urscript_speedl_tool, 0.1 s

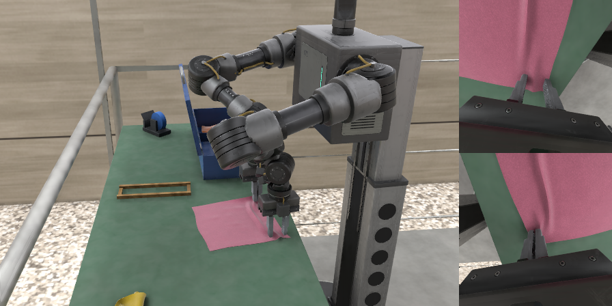R 90 762 1326, 0 100 -1, -97 -1 -25, 2. L 142 772 1144, 0 100 0, 97 0 26, 33. Base. Camera 786, 0 41 91, 100 0 0

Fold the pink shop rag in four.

speedl(in_tool([0.000, 0.000, 0.000, 0.00, 0.00, 0.00]), a=5) # right
rq_move(243) # right
speedl(in_tool([-0.008, -0.007, 0.000, 0.00, 0.00, 0.00]), a=5) # left
rq_move(187) # left
set_base([0.000, 0.000, 0.00])
